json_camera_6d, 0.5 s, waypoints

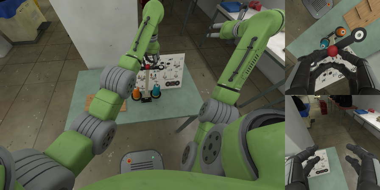R 392 -323 561, 8 -44 90, 100 7 -5, 71, tips 19 -43 146, 18 44 146, -18 44 147, -18 -44 147. L 40 -187 647, 0 53 85, -87 -41 26, 23, tips 20 19 146, 18 -20 146, -18 -6 141, -18 5 140. Base. Camera 834, 0 -53 -85
{"right": {"position": [0.392, -0.323, 0.561], "rotation": [0.042, -0.896, -0.442, 0.996, 0.073, -0.053], "gripper": 0.071, "thumb": [0.019, -0.043, 0.146], "index": [0.018, 0.044, 0.146], "middle": [-0.018, 0.044, 0.147], "ring": [-0.018, -0.044, 0.147]}, "left": {"position": [0.040, -0.187, 0.647], "rotation": [-0.487, 0.740, -0.463, -0.873, -0.414, 0.257], "gripper": 0.023, "thumb": [0.020, 0.019, 0.146], "index": [0.018, -0.020, 0.146], "middle": [-0.018, -0.006, 0.141], "ring": [-0.018, 0.005, 0.140]}, "base": [0.000, 0.000, 0.000]}

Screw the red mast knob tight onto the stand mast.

{"right": {"position": [0.393, -0.322, 0.561], "rotation": [0.041, -0.896, -0.442, 0.996, 0.072, -0.054], "gripper": 0.071, "thumb": [0.019, -0.043, 0.146], "index": [0.018, 0.044, 0.146], "middle": [-0.018, 0.044, 0.147], "ring": [-0.018, -0.044, 0.147]}, "left": {"position": [0.046, -0.182, 0.642], "rotation": [-0.842, 0.457, -0.287, -0.539, -0.715, 0.445], "gripper": 0.007, "thumb": [0.019, -0.002, 0.137], "index": [0.018, 0.012, 0.130], "middle": [-0.018, 0.009, 0.133], "ring": [-0.018, -0.010, 0.132]}, "base": [0.000, 0.000, 0.000]}
